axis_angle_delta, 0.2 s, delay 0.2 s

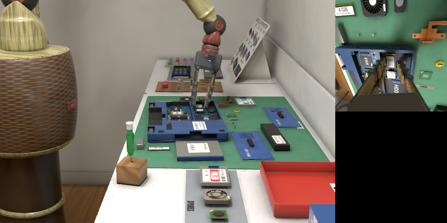R 623 189 41, -13 -24 -96, 95 26 -20, 34. Base. Camera 939 -1522 511, -24 93 -28, 97 25 -1

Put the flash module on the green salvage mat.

position: -0.1 0.0 -0.3; rotation: -0.55 -0.83 0.07 0.5; gripper: 2.2
base: 0.0 0.0 0.0
